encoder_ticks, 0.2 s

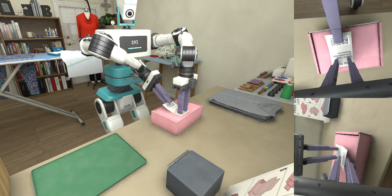R joints 97 16 -119 129 -153 91 31, 470 -40 875, 82 6 -57, -57 -4 -82, 15. L joints 100 -8 -115 47 -64 78 54, 556 -34 863, 0 0 -100, -7 100 0, 30. Torso joints 303. Base. Camera 944 -595 1213, -69 60 -40, 66 75 0
3146,2234,698,3516,305,3079,2402,15,3189,1957,735,2579,1321,2937,2660,30,303,0,0,2048

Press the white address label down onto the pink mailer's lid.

3147,2236,699,3514,307,3076,2399,15,3181,1956,732,2574,1320,2933,2656,30,302,0,0,2048
